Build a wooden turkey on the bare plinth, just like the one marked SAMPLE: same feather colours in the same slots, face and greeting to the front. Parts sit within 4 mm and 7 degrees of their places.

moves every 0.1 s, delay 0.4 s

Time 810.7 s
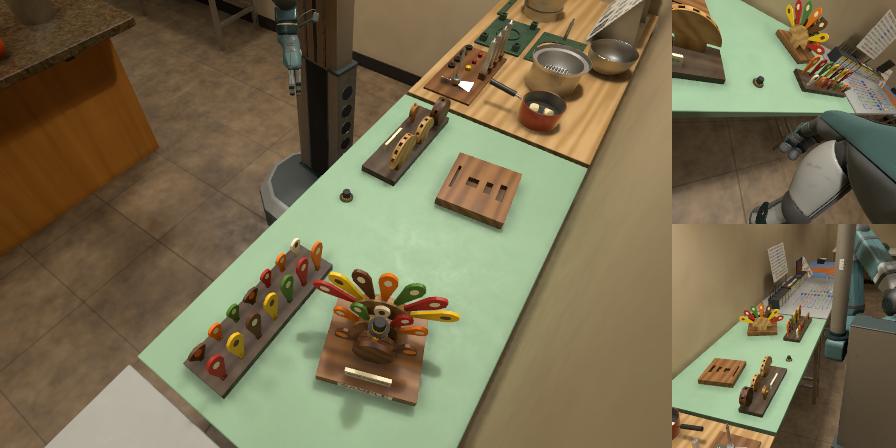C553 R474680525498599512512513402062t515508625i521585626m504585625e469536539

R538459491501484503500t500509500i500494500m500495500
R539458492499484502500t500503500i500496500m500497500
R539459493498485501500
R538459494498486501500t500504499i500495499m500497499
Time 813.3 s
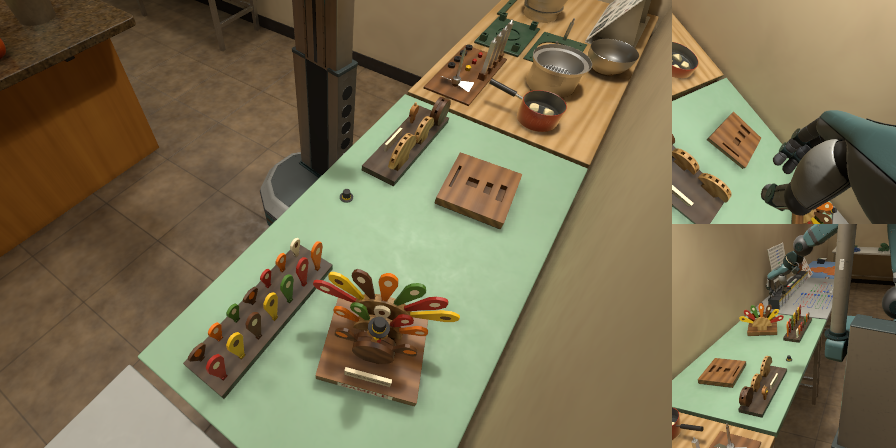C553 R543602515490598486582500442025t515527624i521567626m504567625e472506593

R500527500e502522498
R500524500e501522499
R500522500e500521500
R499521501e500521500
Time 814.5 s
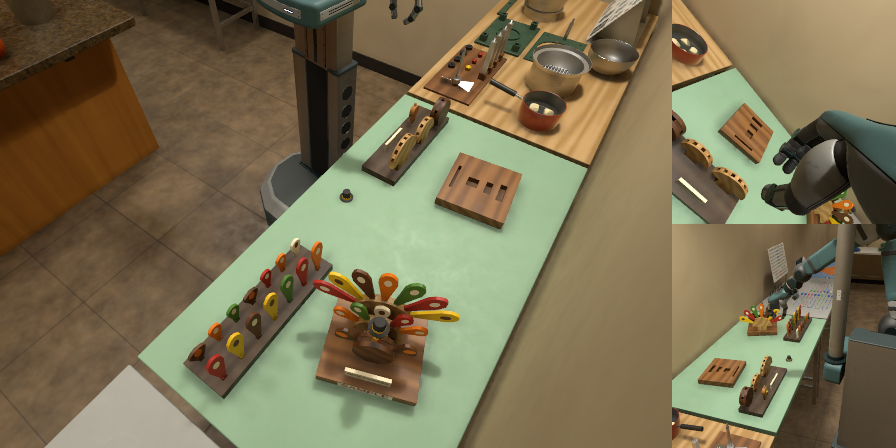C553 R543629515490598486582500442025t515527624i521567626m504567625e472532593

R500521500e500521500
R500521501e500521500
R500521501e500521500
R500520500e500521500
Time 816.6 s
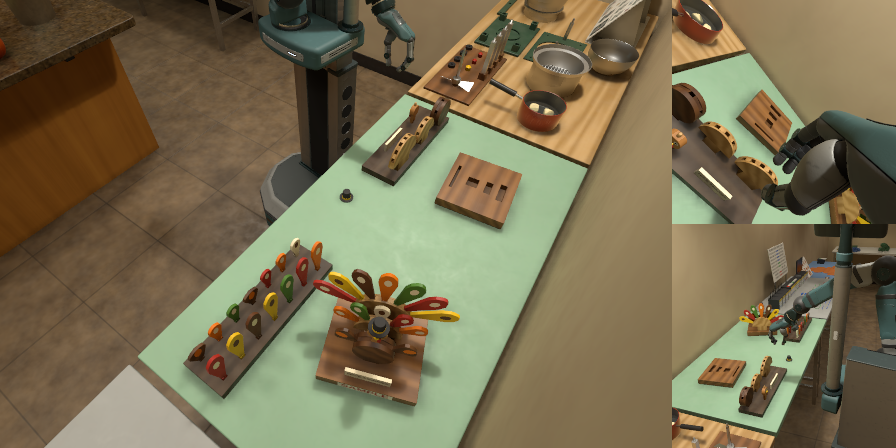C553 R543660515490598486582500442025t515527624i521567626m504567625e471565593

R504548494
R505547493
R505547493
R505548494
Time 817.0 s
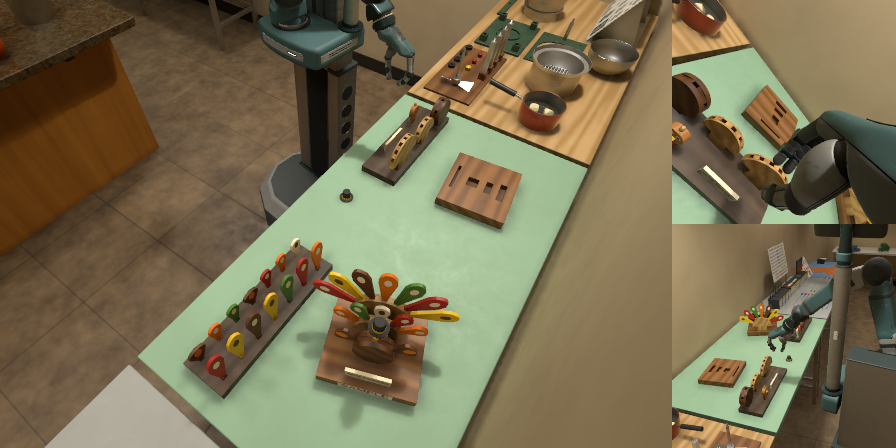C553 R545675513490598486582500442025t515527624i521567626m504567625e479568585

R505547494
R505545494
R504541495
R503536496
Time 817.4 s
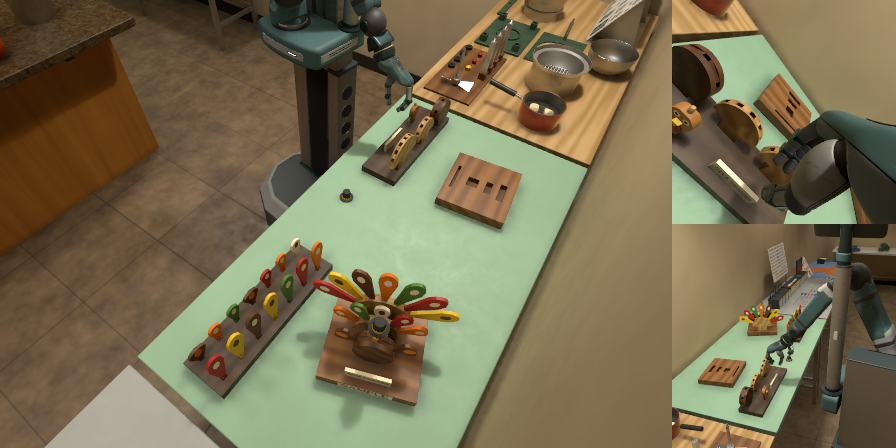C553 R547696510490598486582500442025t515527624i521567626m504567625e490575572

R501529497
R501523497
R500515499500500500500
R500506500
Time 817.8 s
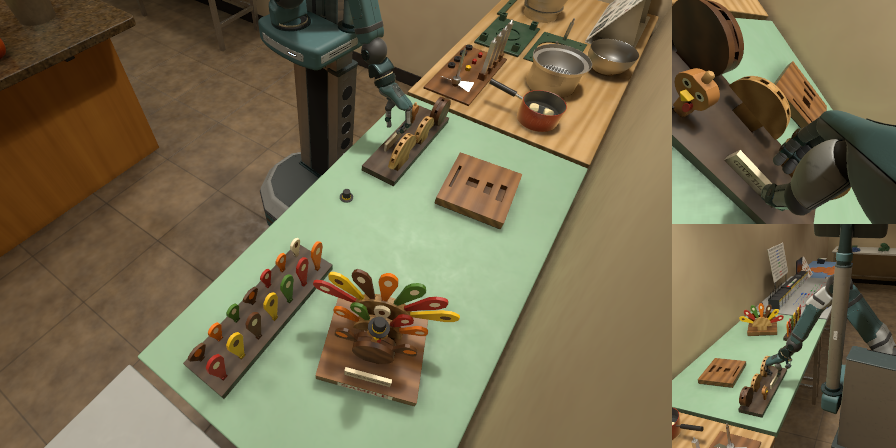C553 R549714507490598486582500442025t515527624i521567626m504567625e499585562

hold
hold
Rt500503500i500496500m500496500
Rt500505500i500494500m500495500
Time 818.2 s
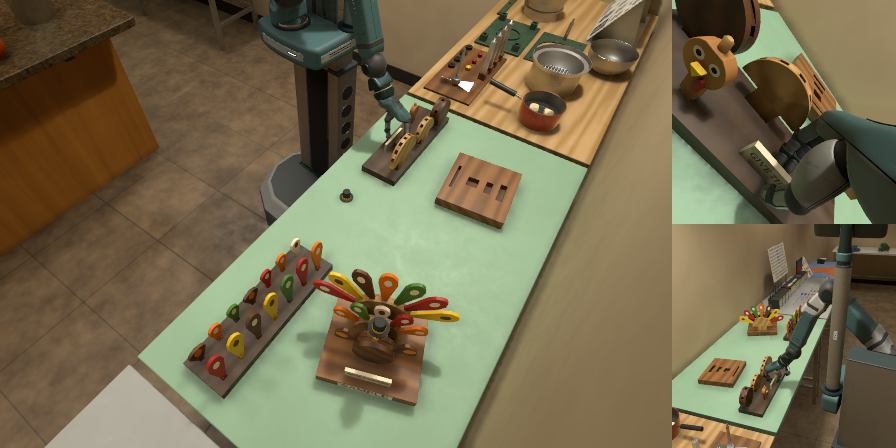C553 R549721506490598486581500442025t515527624i521567626m504567625e502590558

Rm500495500
Rt500504500i500494500m500495500
Rt500504500i500494500m500495500
Rt500504500i500494500m500494500
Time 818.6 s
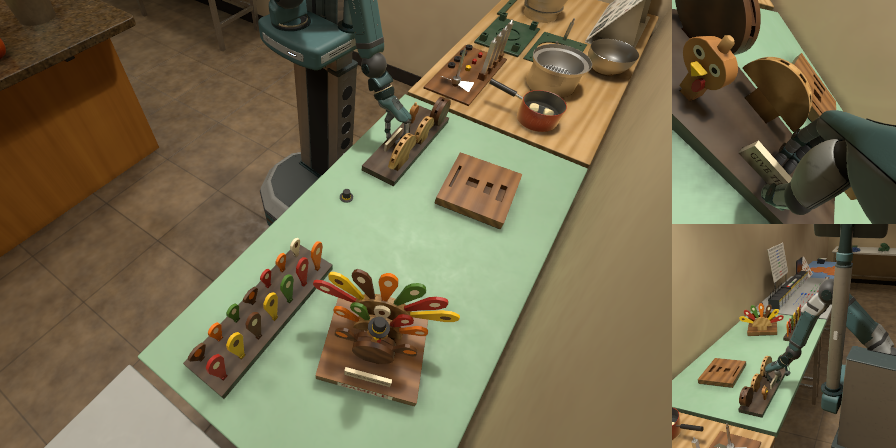C553 R549720506490598486581500442019t515529624i521563626m504564626e502590558

Rt500504500i500494500m500494500
Rt500505500i500494500m500494500
Rt500502499i500497499m500499499
Rt501510497i499493497m500497498
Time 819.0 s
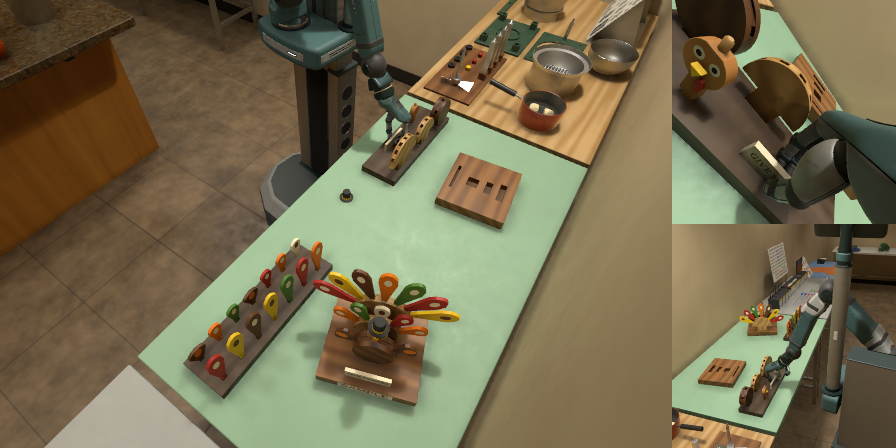C553 R549720506490598486581500442008t515534624i521556626m504557626e502590558

Rt501517493i499488494m500495496
Rt502521492i499488494m500494497
hold
R499497500
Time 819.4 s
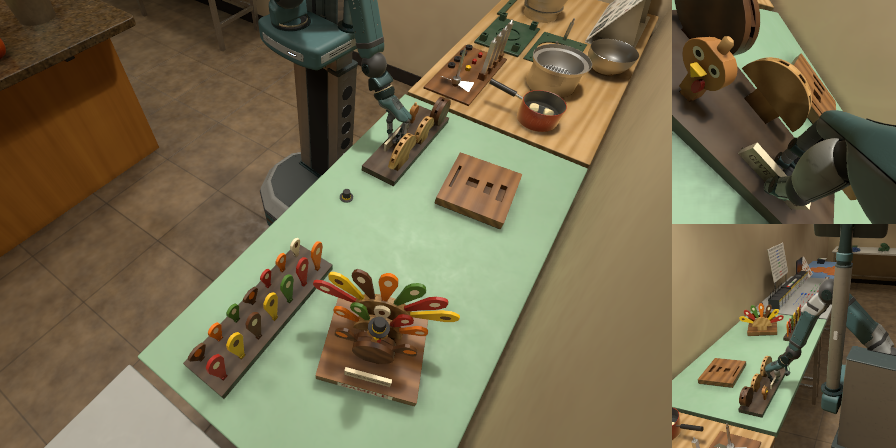C553 R549720506490598486581500442004t515534625i521553626m504554625e502590558

R500492500t502518493i498486494
R500488500
R500484500
R499481500
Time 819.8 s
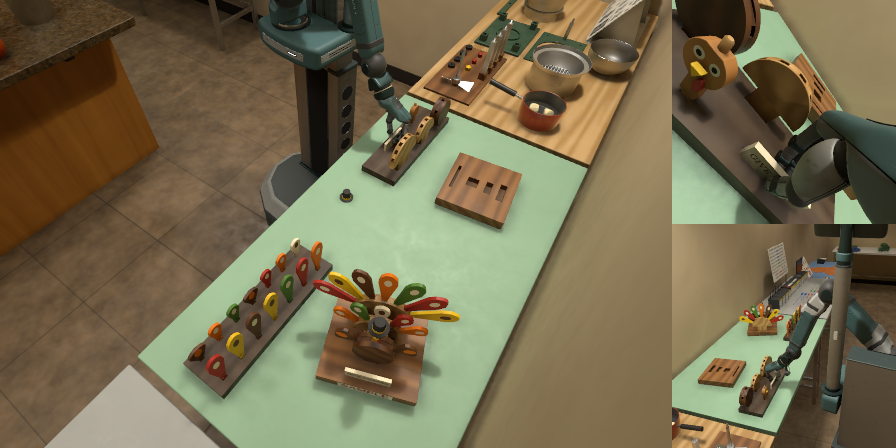C553 R549720506490598486581500442003t515537624i521554626m504554625e502590558

R499479500
R500485500
hold
R500499500
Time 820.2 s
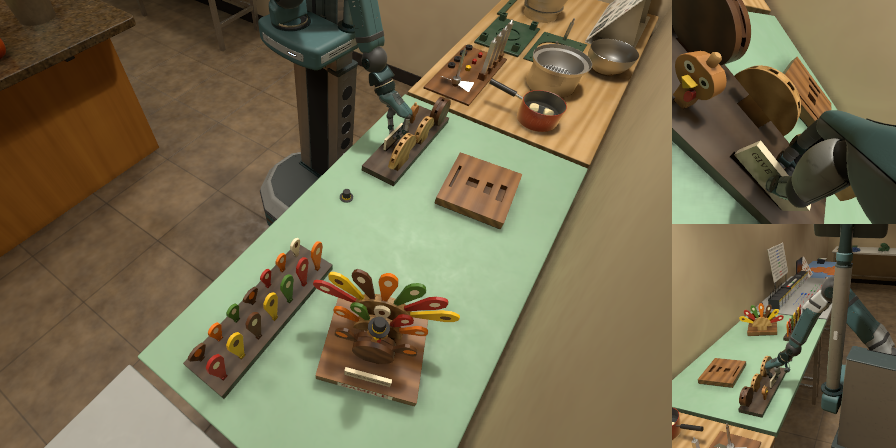C553 R549714506490598486581500442002t515537624i519554626m504554625e499586562

hold
Rt503518494
Ri501489496
hold
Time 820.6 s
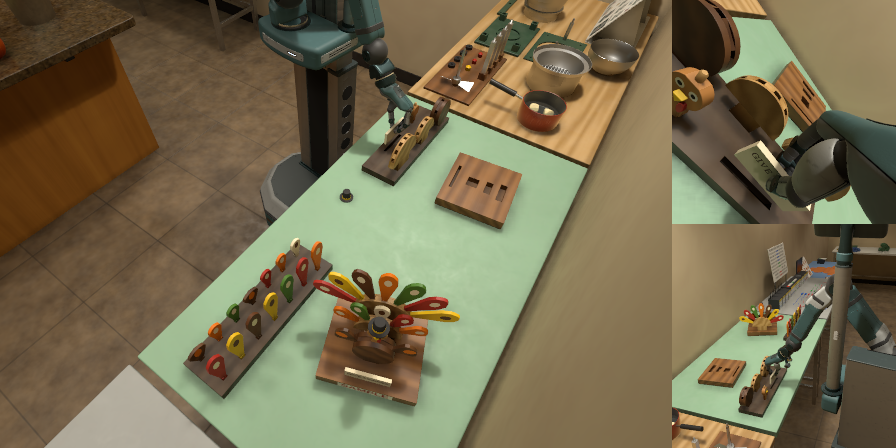C553 R549710506490598486581500442002t515537624i519554626m504554625e498583563

hold
Rt502517493i499488495
hold
hold
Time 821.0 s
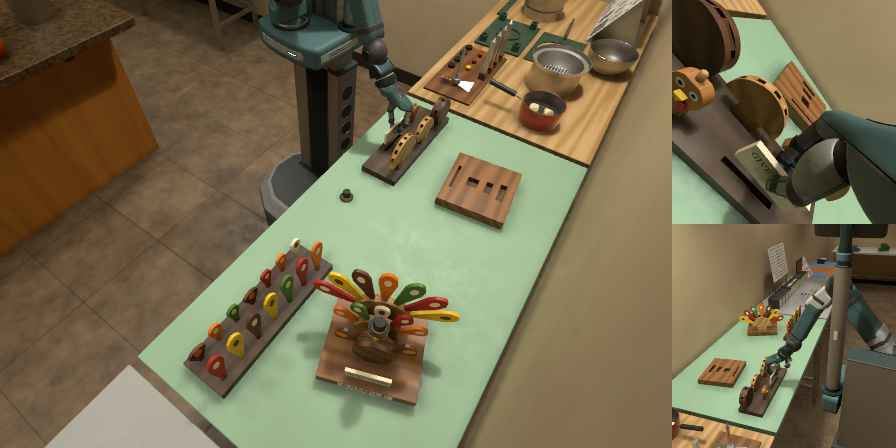C553 R549710506490598486581500442002t516537624i521555626m504554625e498583564

hold
hold
hold
R502484498
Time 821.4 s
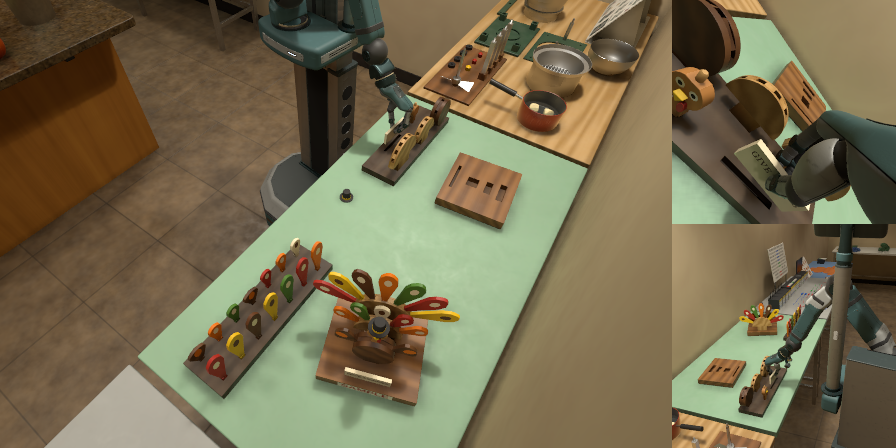C553 R549710506490598486581500442002t516537624i521555626m504554625e498583563

R504467495
R509458490500499500500
R516457484
R523460477499499500500
R526465474499498500500
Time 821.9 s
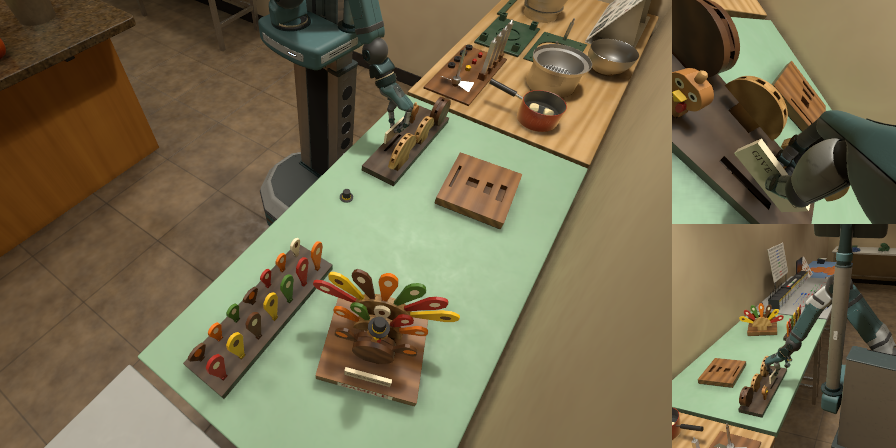C553 R550706506490598486581500442002t516537624i521555626m504554625e495580566

R530472471
R533480468499498500500
R536492466
R537504466499498500500
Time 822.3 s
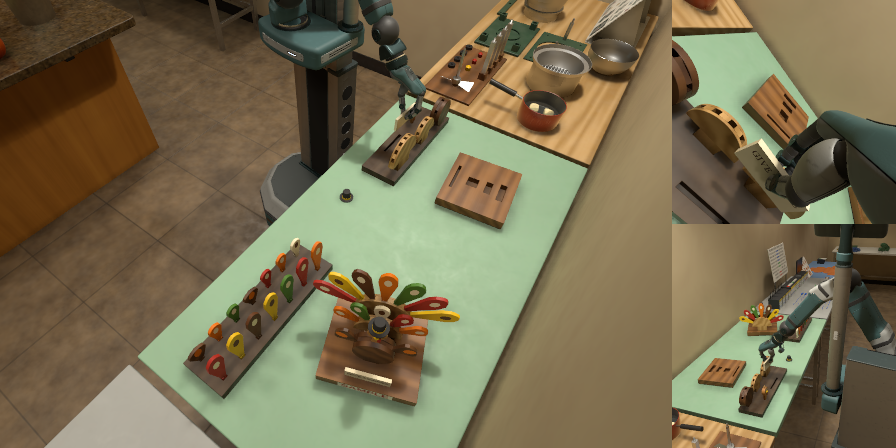C553 R557688498490598485582500443002t516537624i521555626m504554625e493578569

R535517469
R532528472499499499500
R528535476498499499500
R524538479
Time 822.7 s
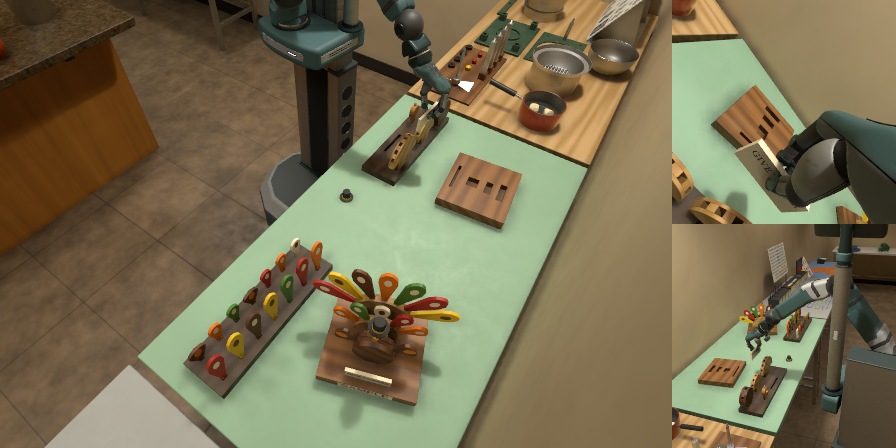C553 R572682484489598484584500445002t516537624i521555626m504554625e501587561

R520538483499499500500
R516534487499499500500
R509522493
R503508498
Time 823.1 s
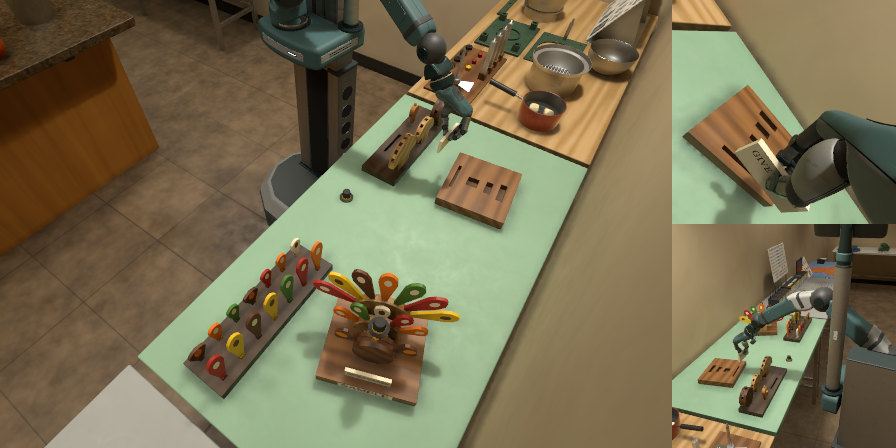C553 R585693472489598483585500447002t516537624i521555626m504554625e511605551

hold
hold
B501500501
B509500508
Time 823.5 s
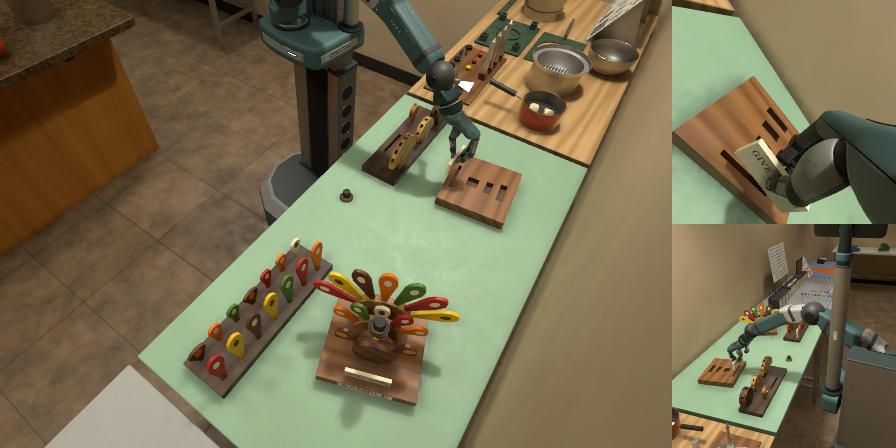C553 R591705467489598482585500448002t516537624i521555626m504554625e515615547

B521500519
B529501526
B524501522
B513500511
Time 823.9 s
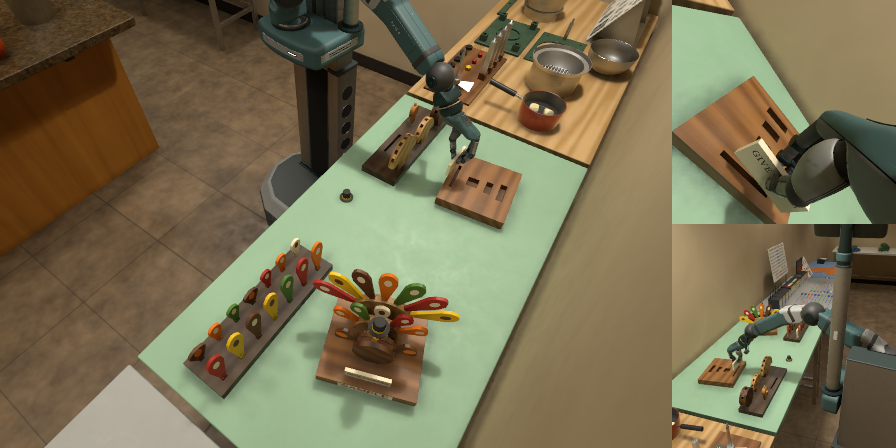C553 R591705468490598482585499448002t516537624i521555626m504554625e515615547

B512500508
B522500516
B529501522
B524500518
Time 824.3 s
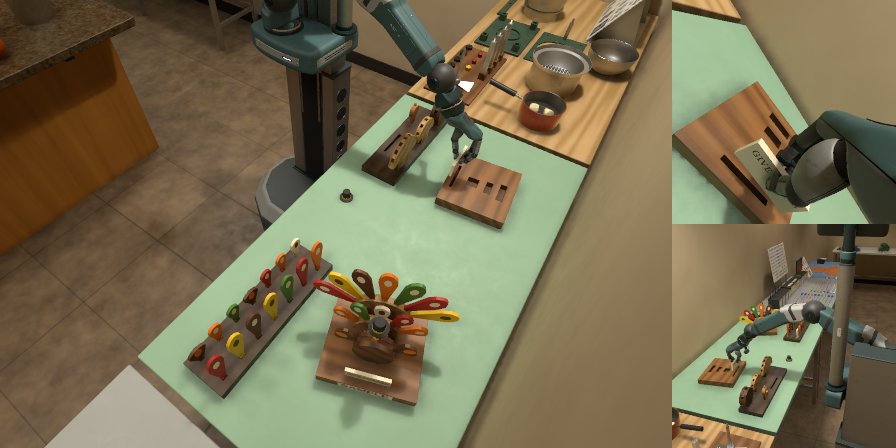C553 R593705467491598481588499453002t516537624i521555626m504554625e512615542

B511500508
hold
hold
hold
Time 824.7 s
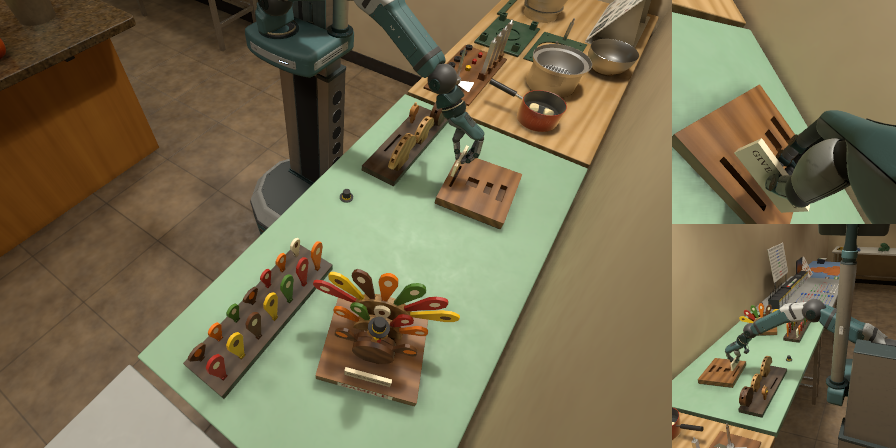C553 R593705466492598481591499458002t516537624i521555626m504554625e509615537

hold
hold
hold
hold
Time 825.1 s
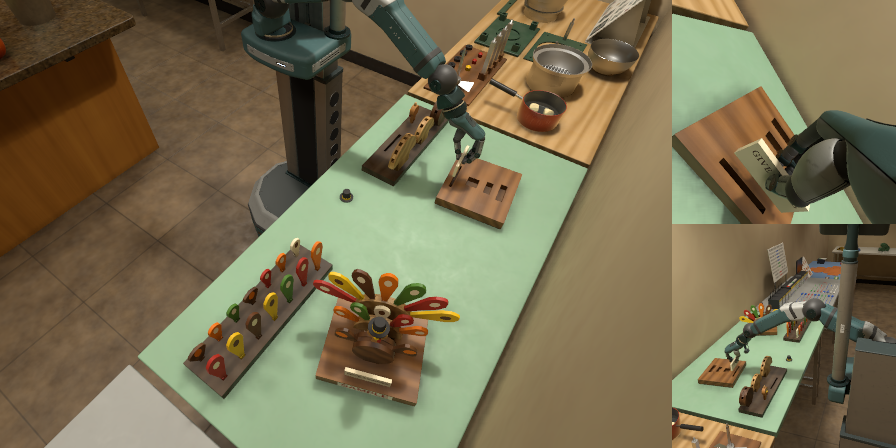C553 R594705467492598481591499458002t516537624i521555626m504554625e509615537

R499508500499499500500
R499516500498499500500
R500518500
R500515499
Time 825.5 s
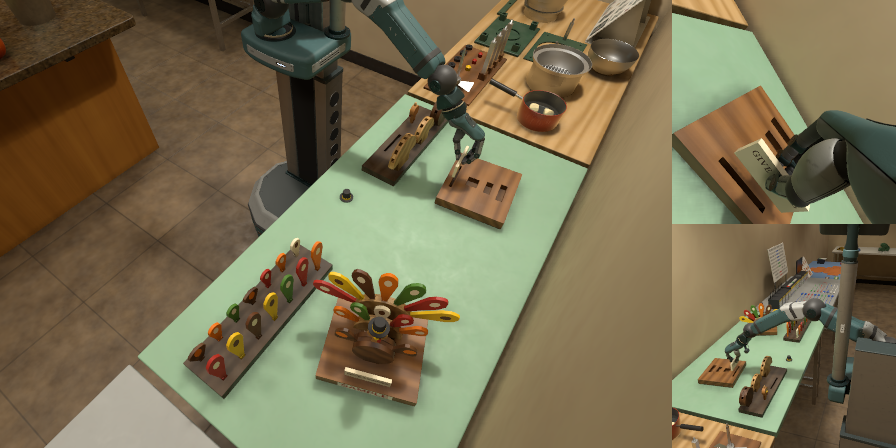C553 R594705467492598481591499458002t516537624i521555626m504554625e509615537

R499508500
R499502500
hold
hold
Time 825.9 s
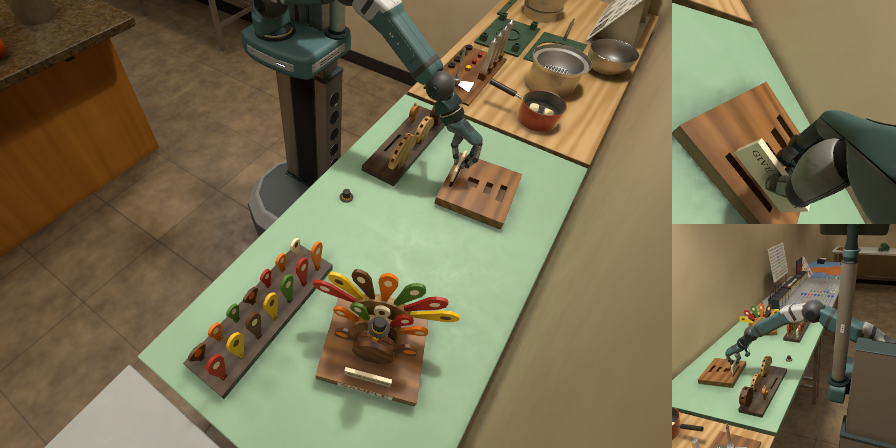C553 R594711467492598479591499459002t516537624i521555626m504554625e510619536

R500501501
R500501501
R500502500
R500502500
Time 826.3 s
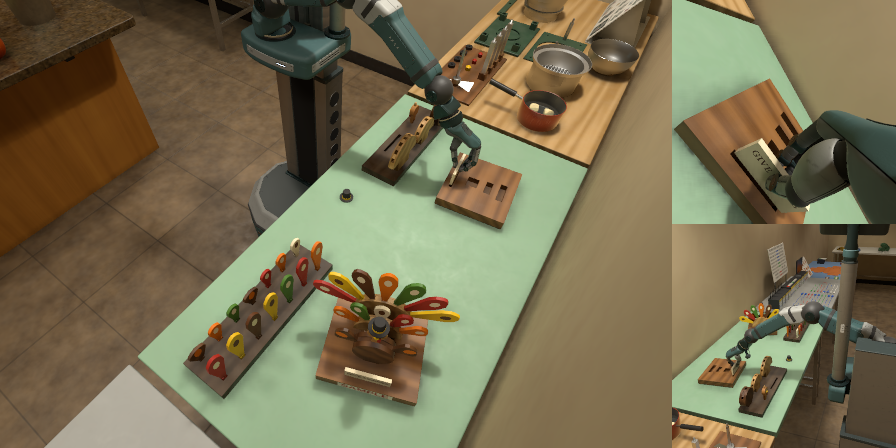C553 R594713466492598479591499459002t516537624i521555626m504554625e510619536

R500503500
R500503500
R500504500
R500504500
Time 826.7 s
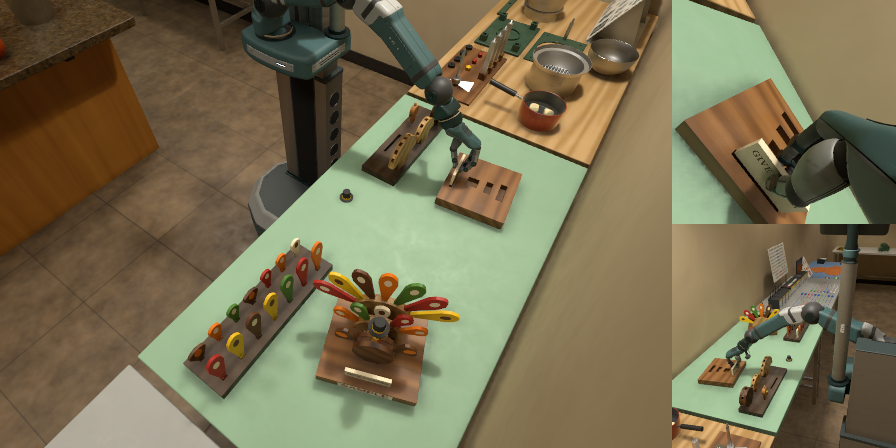C553 R594713467492598479591499459002t516537624i521555626m504554625e511619536

R500504501
R499504501
R499505500
R500505500
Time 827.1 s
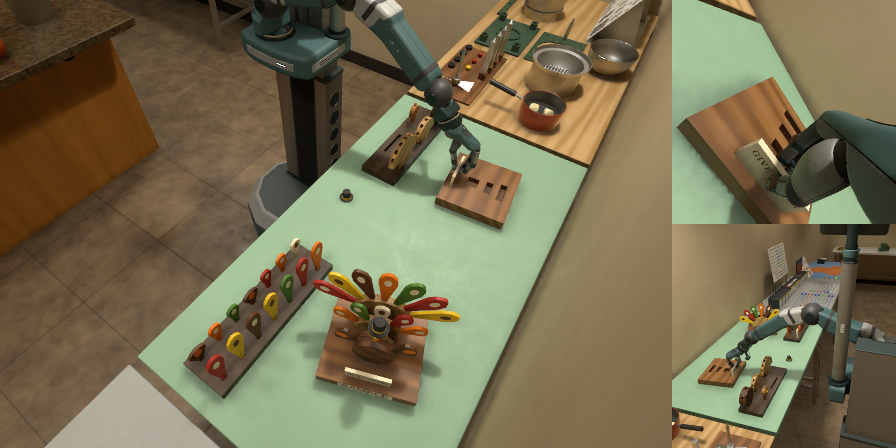C553 R594715466492598479591499459002t516537624i521555626m504554625e511621536

R500505500
R500505501
R499504500
hold
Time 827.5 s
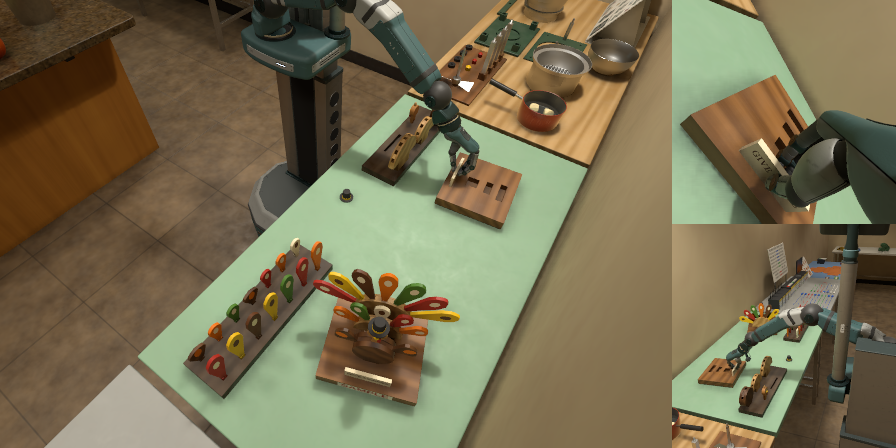C553 R594717467492598479591499459002t516537624i521555626m504554625e511622535

hold
Rt502513496i499491497m500496498
Rt501504499i500497499m500498499
Rt500499500i500501500m500501500
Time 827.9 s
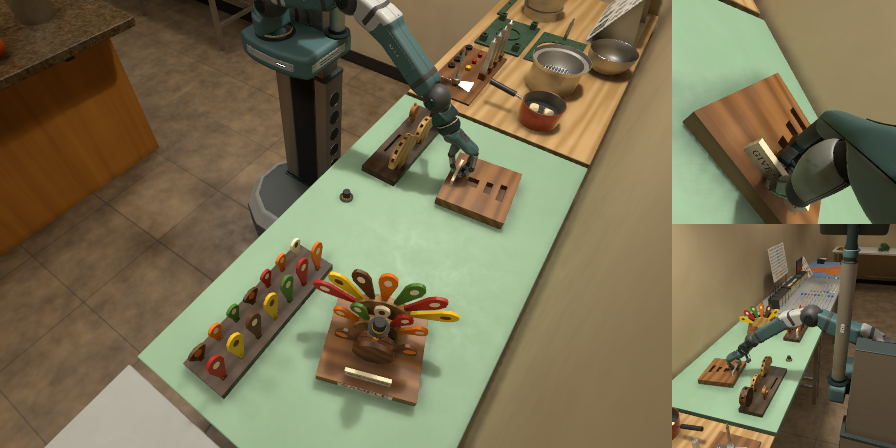C553 R594719467492597479591499459002t516537624i521555626m504554625e511623535

R500501500t500497500i500503500m500503500
Rt500495500i500505500m500505500
Rt500490500i500512499m500511500
Rt499493500i500512499m501509500
Rt499497500i500507499m501505500
R499497500i500501500
R493486501500501500500i500498500
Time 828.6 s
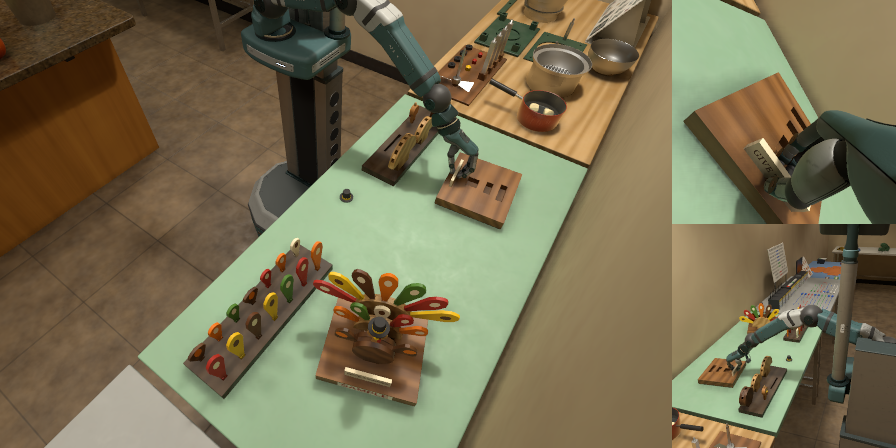C553 R594719467492598479591499459011t516533624i521559626m503559625e512623535

R485474502501502499500
R476467502501504499500i500498500
R470466501502506499500
R465467501503507500500
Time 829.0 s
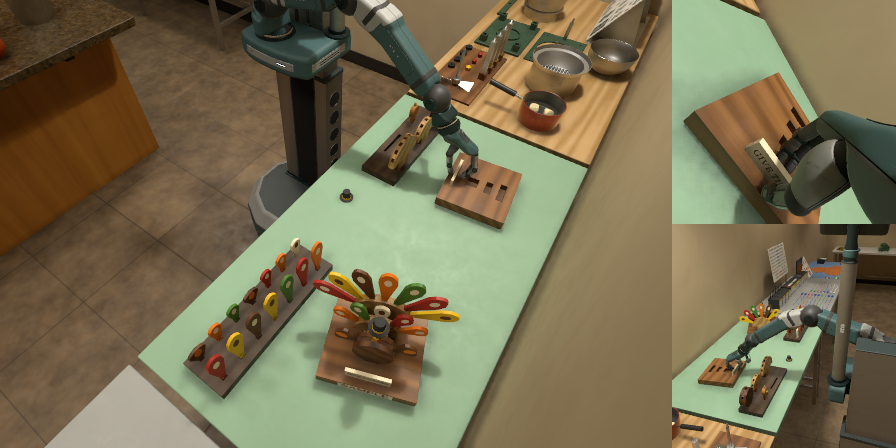C553 R593718467492598479591499459024t515528624i521568625m504566625e511620535

R462468502503507500500
R460470504503508499500
R458473504503508499500
R456477505503508499500
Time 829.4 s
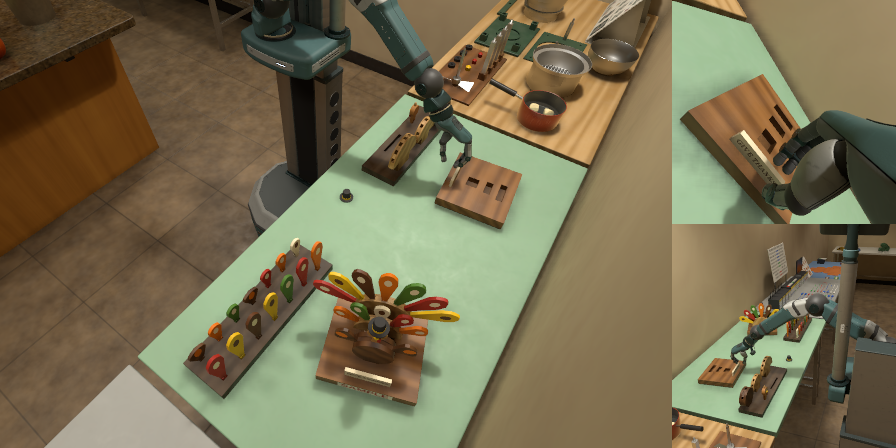C553 R583705467493598482588498453023t515528624i521566625m504566625e503604538

R455481506504509499500
R454486508504509499500
R454492509504509499500
R457499510503509499500
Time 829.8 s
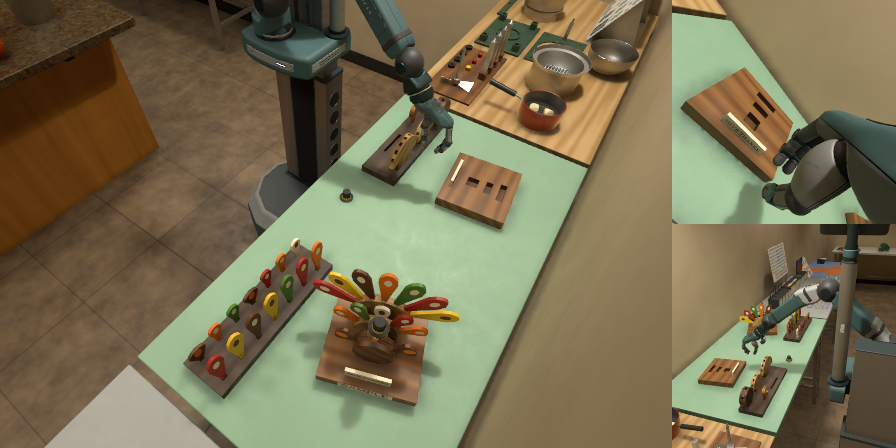C553 R566692469493599486582498443023t515528624i521566625m504566625e491589543

R464503509503508499500
R478504504
hold
R498501499
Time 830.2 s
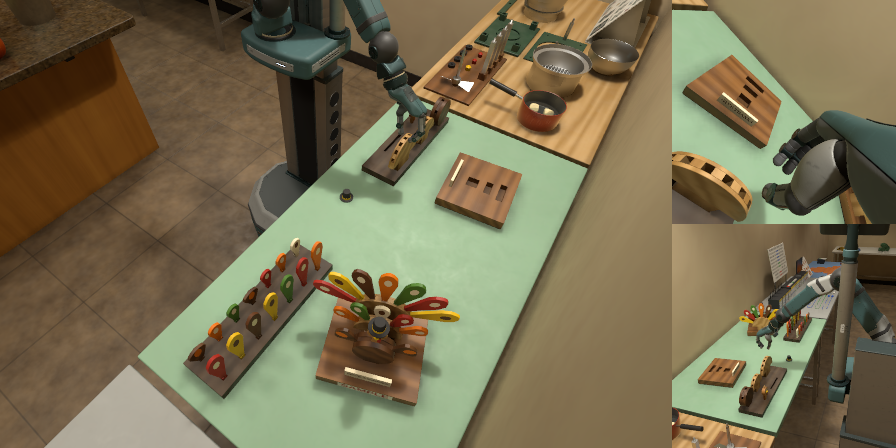C553 R547687474494599492574499432023t515528624i521566625m504566625e481580549

hold
hold
hold
B496500499
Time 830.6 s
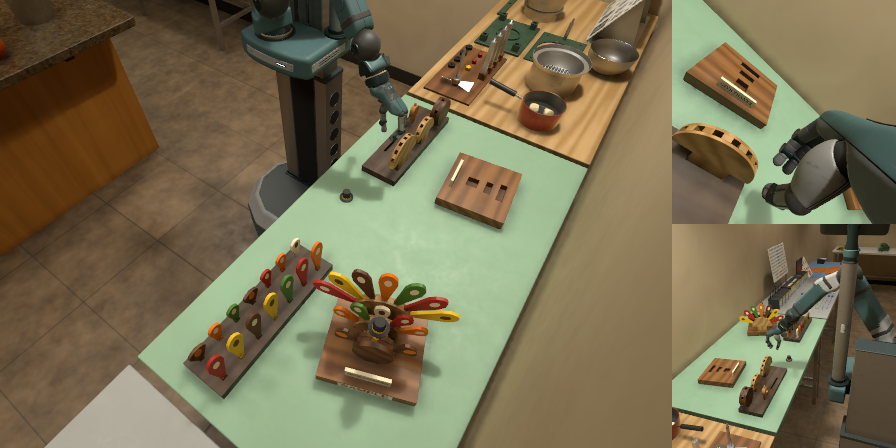C553 R540689475494600494570500428023t515528624i521566625m504566625e479578549

B484500497
B468500495
B455500492
B451500491
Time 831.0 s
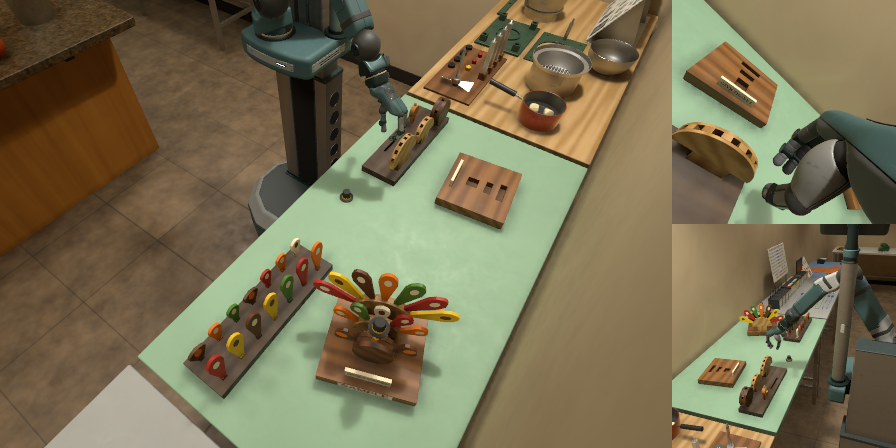C553 R539689475494600494570500429023t515528624i521566625m504566625e479578550

B455501491
B467500493
B483500498
R499500499 B489500508
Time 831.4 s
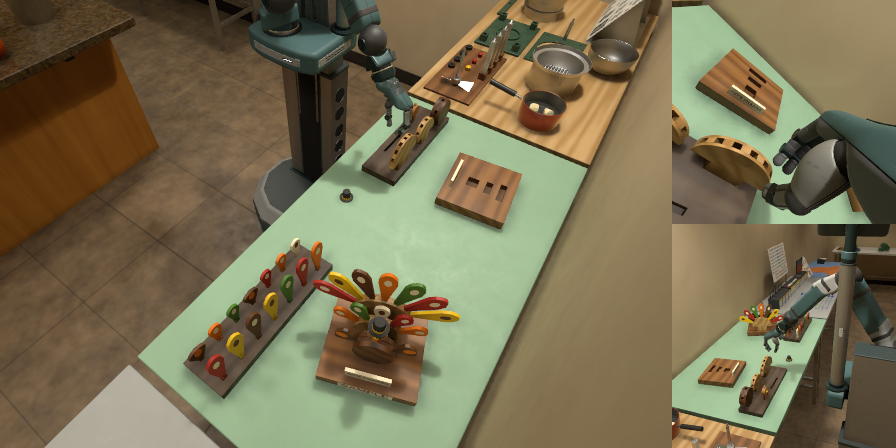C553 R547689486494600494569500428023t515528624i521566625m504566625e489578563

B480500525
R502499502 B466499543
B456498555
R502499503 B453498557
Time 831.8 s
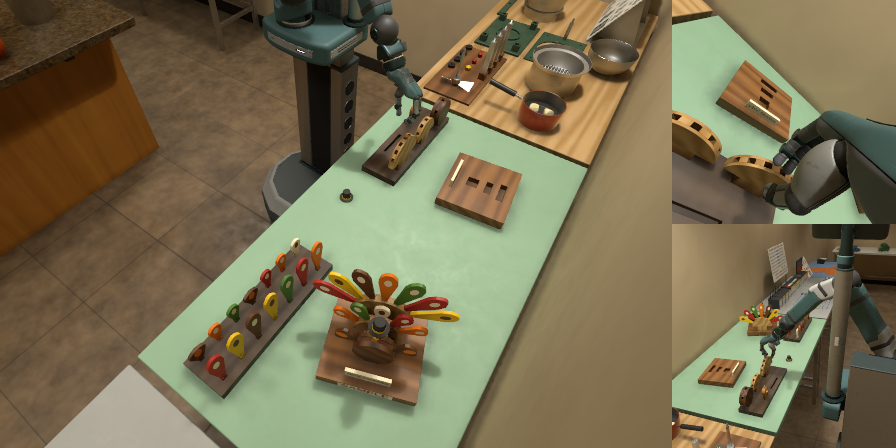C553 R552689494493600494568500427023t515528624i521566625m504566625e494578571

B459498548
B471499534
R498500498 B487500515
hold
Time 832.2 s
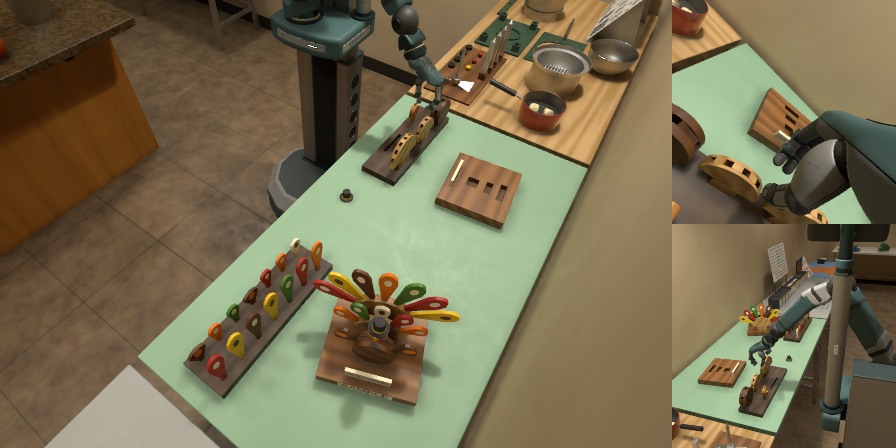C553 R577688519494600493577500436023t515528624i521566625m504566625e511578588

hold
R500500500
hold
hold
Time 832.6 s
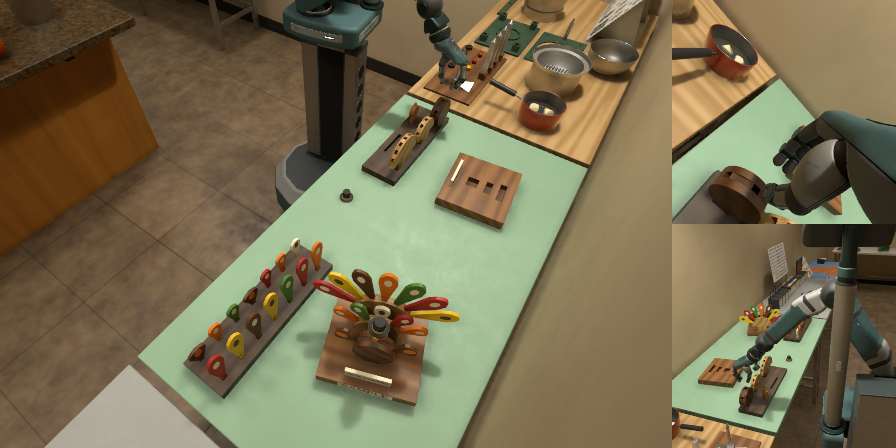C553 R591688535495600493582500443023t515528624i521566625m504566625e517578596

hold
hold
hold
hold
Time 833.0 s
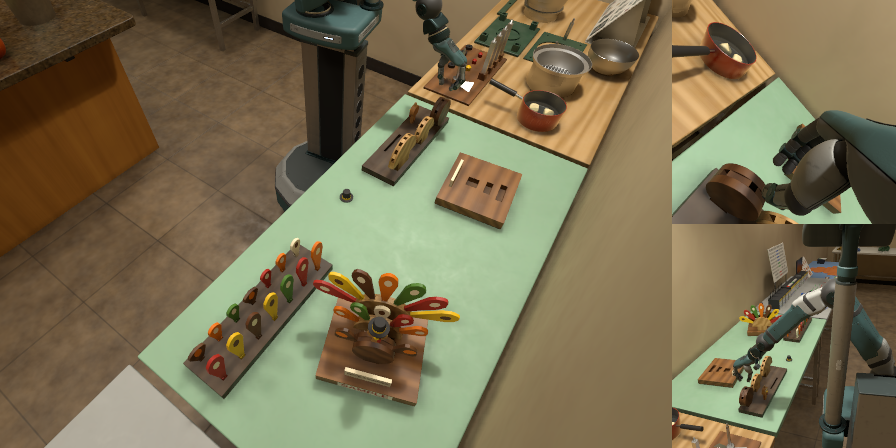C553 R591688535495600493582500442023t515528624i521566625m504566625e517578596

R499512500t500493500i500507500m500507500
R500525500t500486500i500513500m500513500
R500529499i500512500
R500527499
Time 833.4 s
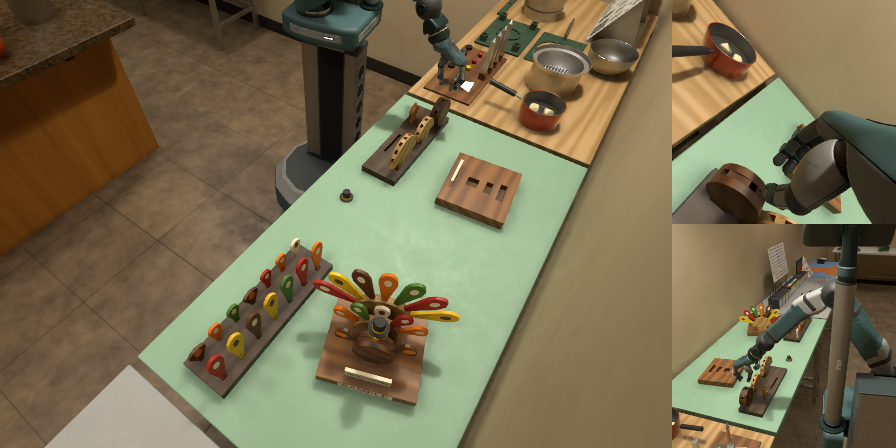C553 R590689535495600493582500442023t515528624i521566625m504566625e517578596

R499523500
R499518500
R500510500
hold
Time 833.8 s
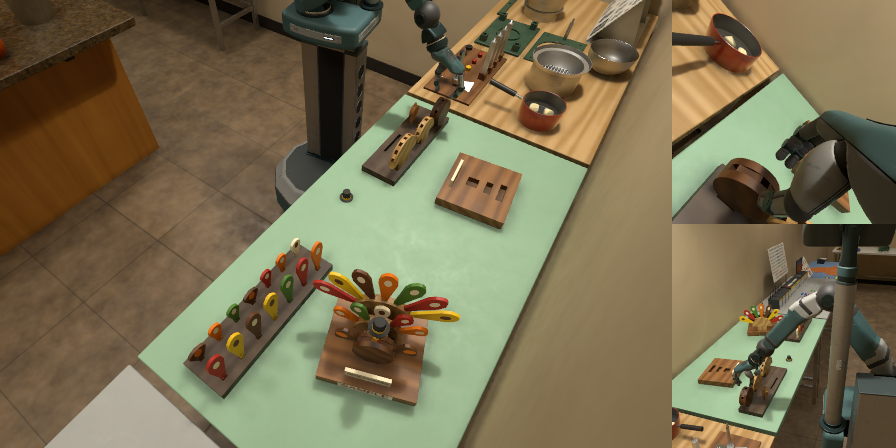C553 R590698534495600493582500442047t515516624i521578625m504578625e522583592

hold
hold
hold
Rt500506500i500495500m500495500
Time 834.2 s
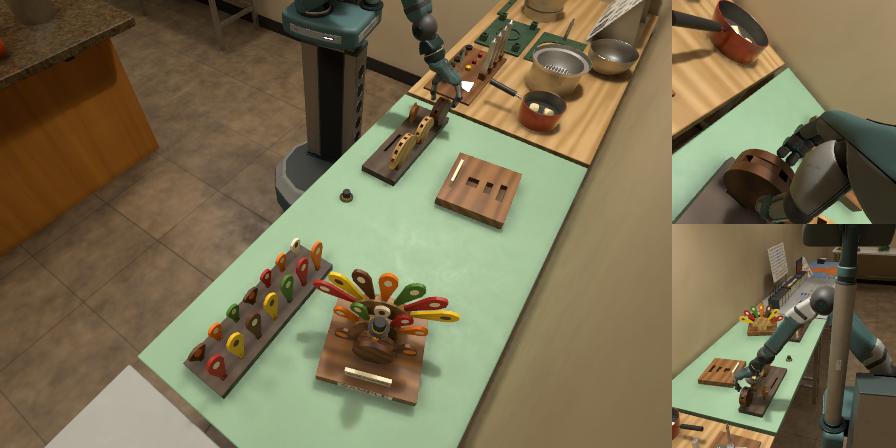C553 R590705534495600493582500442050t515514624i521579625m504579625e524585590

R499500500
Ri500495500m500495500
Rt500504500i500495500m500495500
Ri500495500m500495500
Rt500503500i500495500m500495500
